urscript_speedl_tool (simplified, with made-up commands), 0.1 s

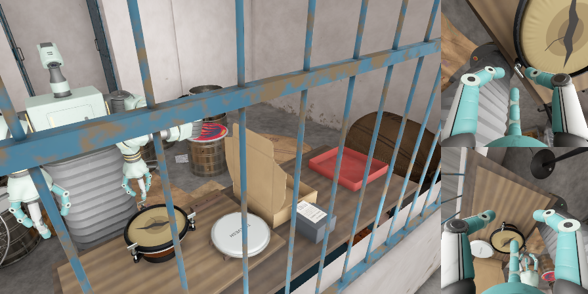R -465 457 519, 0 100 0, -48 0 88, 74, tips 0 -45 146, 39 22 147, -39 22 147. L -347 629 858, 0 100 0, 53 0 -85, 41, tips 0 29 147, 24 -14 146, -25 -14 146. Base. Camera 822, -3 46 89, 100 6 0

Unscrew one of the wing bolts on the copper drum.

right: speedl(in_tool([0.000, 0.000, 0.000, 0.00, 0.00, 0.00]), a=5)
right: rq_move(122)
right: set_thumb([0.000, 0.000, 0.000])
right: set_index([0.000, 0.000, 0.000])
right: set_middle([0.000, 0.000, 0.000])
left: speedl(in_tool([0.000, 0.000, 0.000, 0.00, 0.00, 0.00]), a=5)
left: rq_move(181)
left: set_thumb([0.000, 0.000, 0.000])
left: set_index([0.000, 0.000, 0.000])
left: set_middle([0.000, 0.000, 0.000])
set_base([0.000, 0.000, 0.00])
